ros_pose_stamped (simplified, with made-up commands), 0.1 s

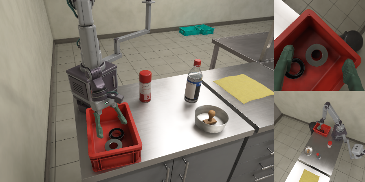R 315 -190 960, 41 -8 -91, -14 -99 3, 95. Camera 729 -548 1488, -53 64 -56, 78 63 -1
pose: {position: {x: 0.3145, y: -0.1896, z: 0.9604}, orientation: {x: 0.975, y: -0.066, z: 0.211, w: 0.029}}
gripper: {position: 0.0955}

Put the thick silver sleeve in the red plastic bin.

pose: {position: {x: 0.3198, y: -0.1930, z: 0.9714}, orientation: {x: 0.973, y: -0.085, z: 0.214, w: 0.024}}
